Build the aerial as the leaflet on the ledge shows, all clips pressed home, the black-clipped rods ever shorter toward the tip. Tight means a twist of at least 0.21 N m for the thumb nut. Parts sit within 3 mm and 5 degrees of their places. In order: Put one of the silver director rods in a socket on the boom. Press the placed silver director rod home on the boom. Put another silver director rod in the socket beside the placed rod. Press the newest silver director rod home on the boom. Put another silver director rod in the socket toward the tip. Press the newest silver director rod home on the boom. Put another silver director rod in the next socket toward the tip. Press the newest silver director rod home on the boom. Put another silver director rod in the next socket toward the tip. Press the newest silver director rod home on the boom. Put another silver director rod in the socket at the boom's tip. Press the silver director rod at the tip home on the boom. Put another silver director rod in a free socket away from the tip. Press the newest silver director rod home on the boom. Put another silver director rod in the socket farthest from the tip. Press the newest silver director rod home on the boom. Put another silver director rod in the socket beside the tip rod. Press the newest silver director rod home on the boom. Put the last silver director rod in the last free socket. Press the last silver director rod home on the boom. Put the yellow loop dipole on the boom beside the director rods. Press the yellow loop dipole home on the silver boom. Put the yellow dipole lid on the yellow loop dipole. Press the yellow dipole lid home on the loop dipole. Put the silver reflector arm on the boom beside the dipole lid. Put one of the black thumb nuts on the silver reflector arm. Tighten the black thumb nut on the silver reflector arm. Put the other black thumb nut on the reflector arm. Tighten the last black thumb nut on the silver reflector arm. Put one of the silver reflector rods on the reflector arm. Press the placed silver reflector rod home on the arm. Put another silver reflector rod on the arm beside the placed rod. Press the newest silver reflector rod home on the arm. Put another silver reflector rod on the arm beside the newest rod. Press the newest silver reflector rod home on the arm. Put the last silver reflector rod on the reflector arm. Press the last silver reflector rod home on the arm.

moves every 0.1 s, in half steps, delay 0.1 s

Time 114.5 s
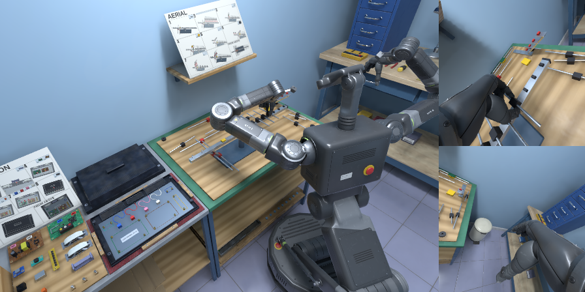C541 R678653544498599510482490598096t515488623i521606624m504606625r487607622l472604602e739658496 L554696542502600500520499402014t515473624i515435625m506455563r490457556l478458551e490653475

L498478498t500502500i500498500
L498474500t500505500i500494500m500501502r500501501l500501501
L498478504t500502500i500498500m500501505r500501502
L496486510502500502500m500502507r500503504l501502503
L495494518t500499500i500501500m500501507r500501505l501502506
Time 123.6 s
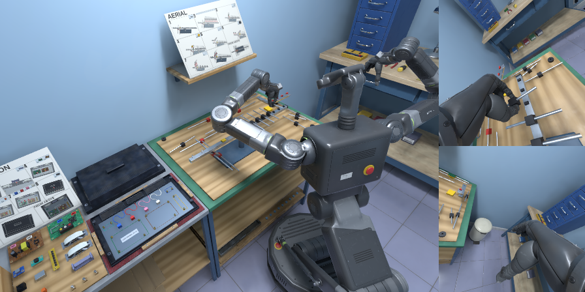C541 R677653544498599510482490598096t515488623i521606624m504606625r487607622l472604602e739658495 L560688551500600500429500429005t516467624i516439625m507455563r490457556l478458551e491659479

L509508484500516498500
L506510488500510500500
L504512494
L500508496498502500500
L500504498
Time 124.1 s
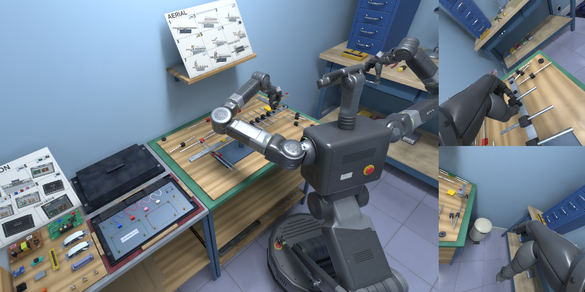C541 R677653544498599510482490598096t515488623i521606624m504606625r487607622l472604602e739658496 L562691548500600500422500437005t516467624i516439625m507455563r490457556l478458551e491661479

hold
hold
hold
L498504496504500502500
L498510496506500502500
L498512498
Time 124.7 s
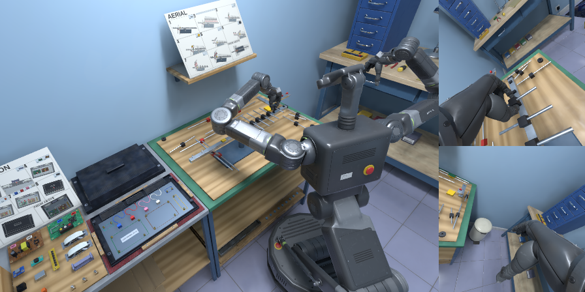C541 R677653544498599510482490598096t515488623i521606624m504606625r487607622l472604602e739658495 L562693548500600501422500437005t516467624i516439625m507455563r490457556l478458551e491662479

L498510498
L500510498
L500508498
L500504498
L500504498
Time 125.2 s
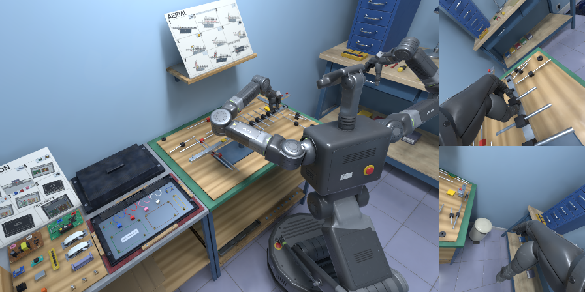C541 R677653544498599510482490598096t515488623i521606624m504606625r487607622l472604602e739658496 L562696548500600502422501437005t516467624i516439625m507455563r490457556l478458551e490664479

L498504498
L498502498
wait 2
L500500496t501494498i501506498
Lt500501500i500501500
L498498498i500499500
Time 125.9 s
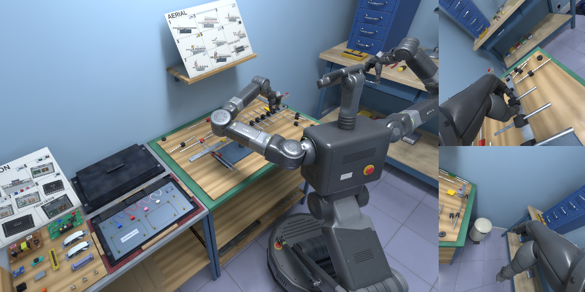C541 R677653544498599510482490598096t515488623i521606624m504606625r487607622l472604602e739658495 L562697548500600502422501437005t516467624i516439625m507455563r490457556l478458551e490664479

L498494498t500501500i500498500
L498484498t500502500i500498500
L500476498t500503500i500498500
L502472498t500504500i500497500m500500501e504482502
L504476500t500501500i499500500m500501505r500501502l500501501
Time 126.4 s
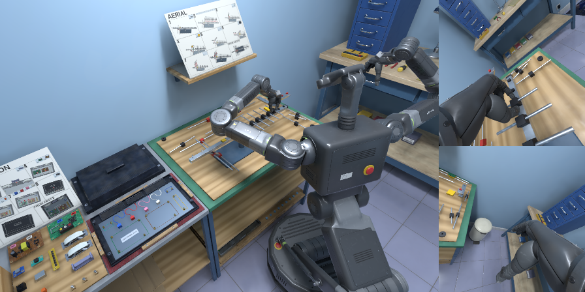C541 R677653544498599510482490598096t515488623i521606624m504606625r487607622l472604602e739658495 L562694548500600502422501437010t515470624i516436625m507455563r490457556l478458551e490663479

L508484506m500502507r500502506l501502505
L512492510498500500500i500501500m499501507r500501504l501502504
L512498512m499500505r500503504l501501506
L512500510498500498500r500501505
L506502506t500501500m500500502l500500504
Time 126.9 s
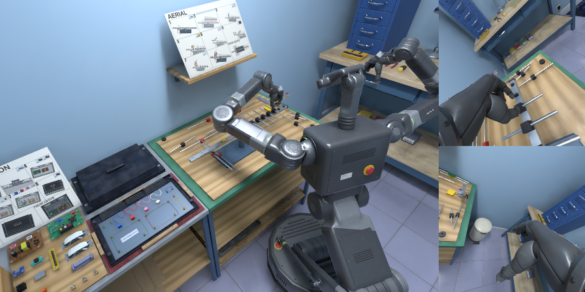C541 R677653544498599510482490598096t515488623i521606624m504606625r487607622l472604602e739658496 L565691550500600501422500438010t515471624i515435625m506457571r490459561l479460556e493661482

L502506500m500500502r500499503
L500510498
L500514498r500500501
L500522500
L498528500
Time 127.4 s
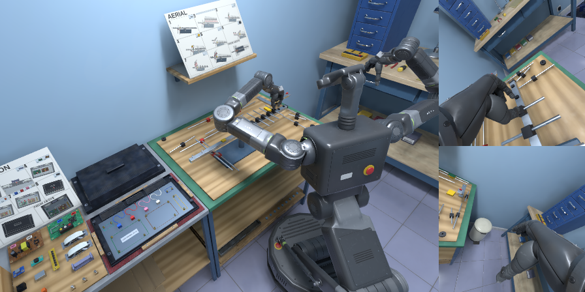C541 R677653544498599510482490598096t515488623i521606624m504606625r487607622l472604602e739658496 L566692551501600501422501437011t515472624i516435625m506457574r490460566l478460560e494661483

L496534500t499500501
L494538500
L498538500
L504538500t500500501
L502538506
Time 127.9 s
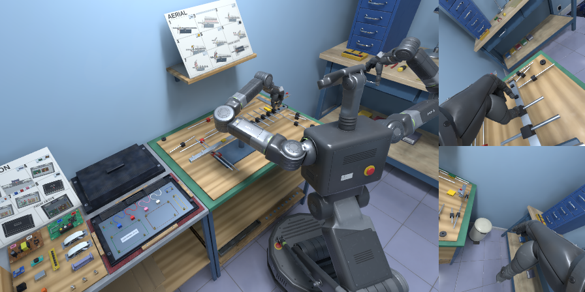C541 R678653543498599510482490598096t515488623i521606624m504606625r487607622l472604602e739658496 L566692551500600501422501437011t514471624i516435625m506457574r490460566l478460560e494662483

L496540512t502499501
Lt503498501
hold
Lt500496501
Lt500495500
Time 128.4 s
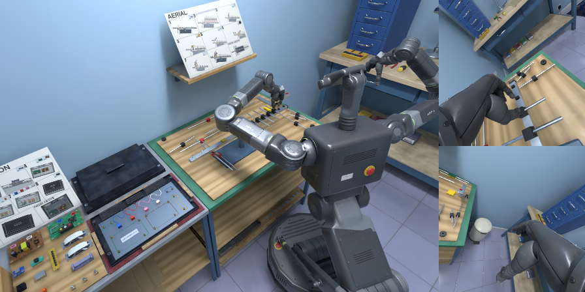C541 R678653543498599510482490598096t515488623i521606624m504606625r487607622l472604602e739658496 L567692552500600500422500437014t516475625i516435625m506457574r490460566l478460560e495662484

hold
Ri499500500m500493500r500499500 Lt499494500
Ri497500500m500467494r500480501l501492504
Ri495500500m501445473r501448487l503463506 Lt499494499
Rm502451457r502438457l507439486 Lt499493499
Ri497500500m502474462r502461448l506448460
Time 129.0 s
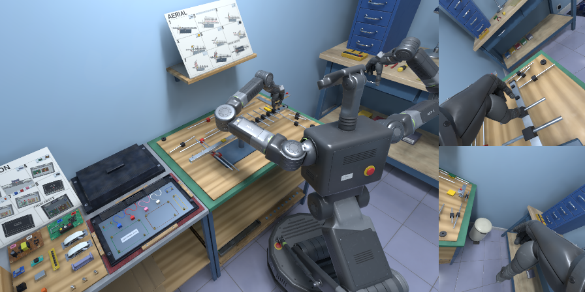C541 R678653543498599510482490598078t515488623i517605624m505558608r488565615l474577609e739658496 L566692552499600500422499437013t516474625i516435625m506457574r490460566l478460560e495661485

Rm501493480r502488463l504476457
Rm500498493r501499488l500497472 Lt498492499
Rm500500495r500500498l500500492
R496500506t500502501i500493502r500500497l500501496 L496538504t498491498
R486500511t500508501i500488501 L496528498
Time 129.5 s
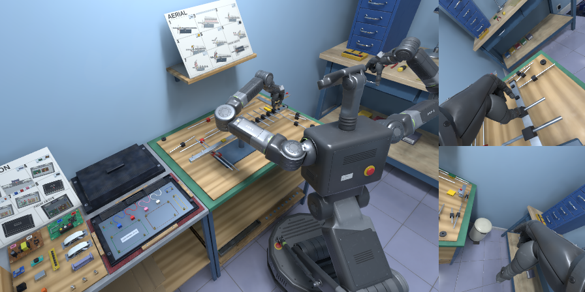C541 R678652543498599510482489598071t515488623i515605624m506544576r490540569l479538562e739658496 L566692552499600500422499437013t516474625i516435625m506457574r490460566l478460560e495661485

R475504515498498500500t500512501i500485501 L494514494502500498500
R463520519t500513501i500489500 L496496494t499492499e492496488
R453538522500496500500i500489500 L496476496t500497499i500497500e496484490
R445554524500496500500i500488500 L492454492502494498500t500502500
R437564522498494500500t500503498i500489500 L481446483502486498500t501507501
